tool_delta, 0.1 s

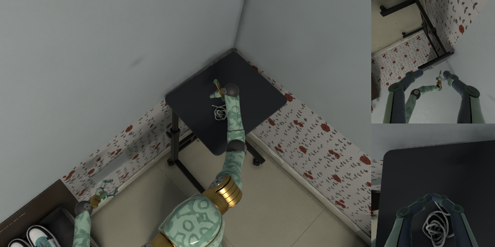R 182 1434 917, -35 83 44, 79 0 62, 0, tips 0 -6 96, 0 2 96. L -248 1475 481, 53 45 72, -52 -50 70, 28, tips 0 20 97, 0 -19 97. Camera 2291, 3 88 47, 100 -4 0

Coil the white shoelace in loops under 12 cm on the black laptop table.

R497500498500500500501t500504498i500495497 Lt500500500i500500500
